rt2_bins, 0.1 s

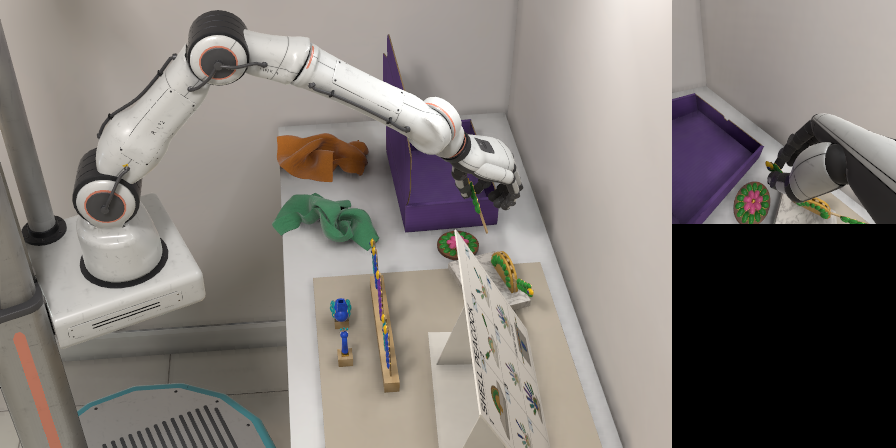R 761 -157 160, 3 22 -97, 99 -15 0, 16, tips 30 53 177, 31 78 176, 6 102 178, -17 103 172, -39 106 155. Base. Camera -169 -1510 1440, 32 70 -64, 90 -44 -3

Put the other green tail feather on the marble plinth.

0 132 127 119 126 129 128 254 128 128 128 128 128 128 128 128 128 128 128 128 128 128 128 128 128 128
